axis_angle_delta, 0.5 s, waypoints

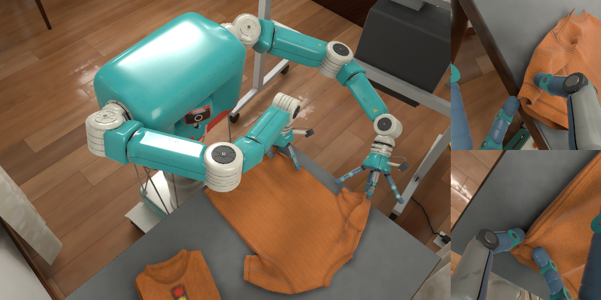R 332 129 793, -1 0 -100, -16 -99 0, 16, tips 0 -11 123, 93 0 111, 0 19 123, -93 0 111. L 637 177 797, 30 -77 -57, 20 -53 82, 25, tips 0 20 123, 94 0 110, 0 -19 124, -96 0 109. Base. Camera 703 -545 1841, -39 44 -81, 75 66 0

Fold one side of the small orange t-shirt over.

right position: 0.0 0.0 -0.1; rotation: 0.99 0.08 -0.07 0.2; gripper: 0.7; thumb: 0.0 1.0 -0.1; index: 0.3 0.0 -0.3; middle: 0.0 0.0 0.0; ring: -0.4 0.0 -0.3
left position: 0.0 0.0 0.0; gripper: 0.7; thumb: 0.0 -1.0 0.0; index: 0.2 0.0 -0.2; middle: 0.0 1.0 -0.1; ring: 0.1 0.0 0.0
